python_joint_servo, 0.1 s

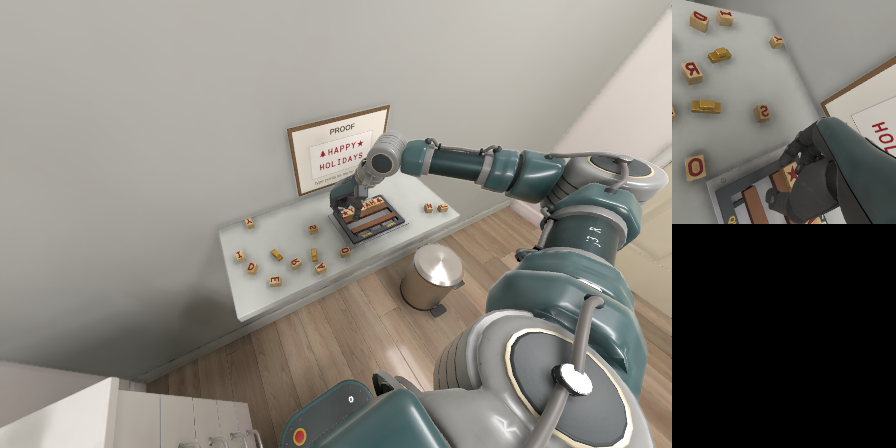R joints 87 78 -94 113 86 -55 0, 475 -278 911, -12 -9 -99, 81 56 -15, 17, tips 15 24 125, 15 70 125, 6 44 74, -10 40 66, -22 39 60. Torso joints 663. Camera 120 -43 1380, 56 -31 -77, -49 -87 0
arm.servo_j([1.517, 1.368, -1.641, 1.975, 1.502, -0.967, 0.007])
arm.gripper.move(0.017)
arm.move_thumb(0.015, 0.024, 0.125)
arm.move_index(0.015, 0.070, 0.125)
arm.move_middle(0.006, 0.044, 0.074)
arm.move_ring(-0.010, 0.040, 0.066)
arm.move_little(-0.022, 0.039, 0.060)
torso.move(0.663)

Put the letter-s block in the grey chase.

arm.servo_j([1.528, 1.250, -1.668, 1.870, 1.757, -0.922, -0.461])
arm.move_thumb(0.015, 0.025, 0.124)
arm.move_index(0.015, 0.069, 0.125)
arm.move_little(-0.021, 0.039, 0.059)
